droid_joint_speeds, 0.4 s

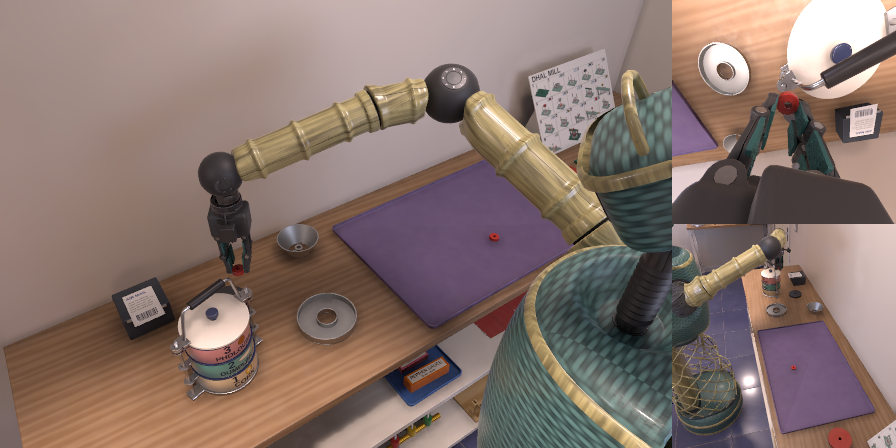R joints 114 3 68 80 -61 -76 -73, 754 207 270, -1 0 -100, 63 77 0, 25. Torso joints 728. Base. Camera -46 583 1087, 59 -49 -65, -65 -76 -3

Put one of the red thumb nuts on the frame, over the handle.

[0.00, 0.00, -0.01, 0.01, 0.00, 0.01, 0.01, 0.98, 0.000, 0.000, 0.000, 0.000]
